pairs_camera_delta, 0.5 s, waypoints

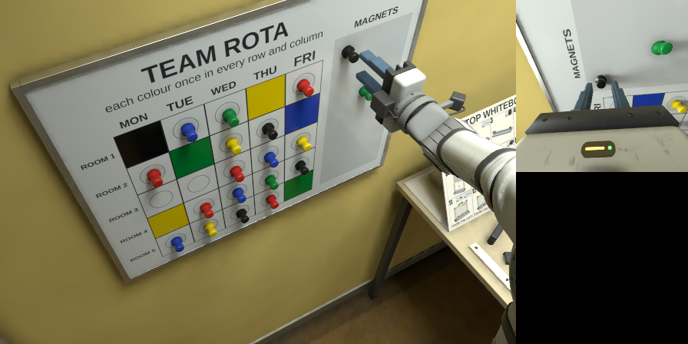R 196 -190 835, -45 -68 58, 4 64 77, 35. Camera 1880, -4 -63 -78

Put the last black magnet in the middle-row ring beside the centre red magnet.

position x=-13 y=-16 z=+9 rotation rx=-0.1 ry=+0.1 rz=+0.2
